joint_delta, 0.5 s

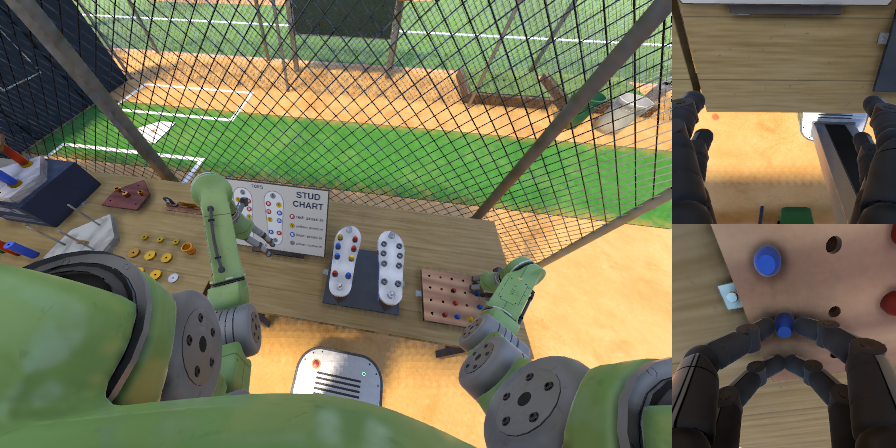R joints 38 24 1 56 159 88 34, 485 -492 40, 14 -2 -99, 16 99 0, 14, tips 19 -14 147, 18 16 146, -18 7 146, -18 -6 146. L joints 26 -32 79 69 68 -158 132, 397 350 286, 0 0 -100, 0 -100 0, 126, tips 18 74 147, 18 -74 147, -18 -74 147, -18 74 147. Torso joints 818. Base. Camera 103 12 914, 56 10 -83, 18 -98 0

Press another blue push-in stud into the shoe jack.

R493431572611434649452486t500504499i500495498m500497498r500504498 B500500500
